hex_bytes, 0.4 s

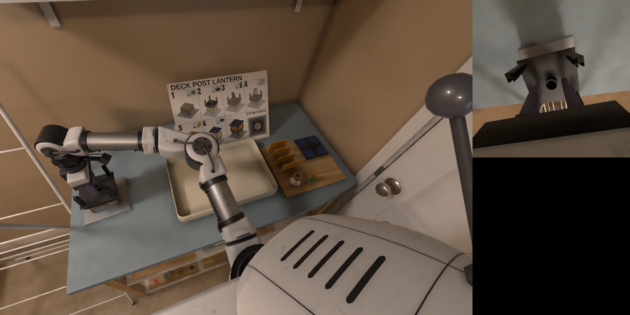R -413 680 363, 0 100 0, 42 0 -91, 40. Base. Camera 789, 7 80 60, 100 -9 0

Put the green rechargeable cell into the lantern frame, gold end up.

A1D8974BE800800800A3A800800800
